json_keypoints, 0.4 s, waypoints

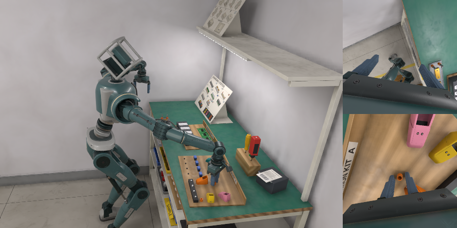R 427 -633 24, 0 0 -100, -86 -52 0, 28. L 299 398 183, 1 0 -100, 72 -70 1, 110. Base. Camera -267 -1709 997, 33 84 -42, 94 -35 5
{"right": {"points": [427.1, -632.7, 143.8, 448.1, -620.7, 23.8, 406.9, -645.5, 23.8]}, "left": {"points": [297.7, 398.4, 302.9, 345.4, 353.0, 183.4, 252.2, 443.6, 182.4]}, "base": [0.0, 0.0, 0.000]}

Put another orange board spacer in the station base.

{"right": {"points": [427.1, -632.6, 143.9, 440.8, -625.1, 23.9, 414.2, -641.1, 23.9]}, "left": {"points": [297.6, 398.2, 303.1, 345.3, 352.8, 183.6, 252.1, 443.4, 182.6]}, "base": [-0.1, 0.1, 0.000]}
